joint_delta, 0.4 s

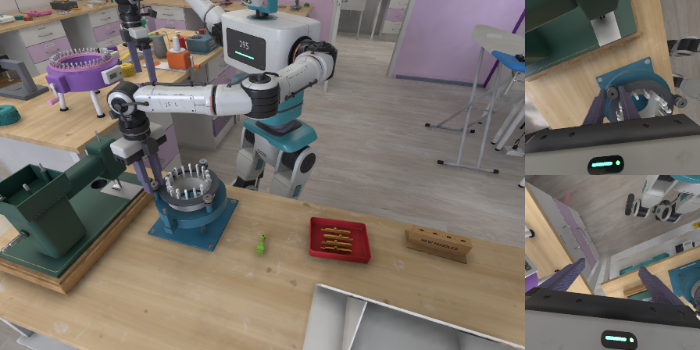R joints -16 126 25 114 -57 81 -145, 375 -332 302, 0 0 -100, 0 100 0, 128. L joints 90 17 -90 60 90 -90 152, 585 124 161, 0 0 -100, -94 -33 0, 30. Torso joints 378. Base. Camera 744 759 685, -52 -57 -64, -75 66 2

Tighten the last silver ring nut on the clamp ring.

R500500500500500500500500 L500500500500500500508470 B500500500
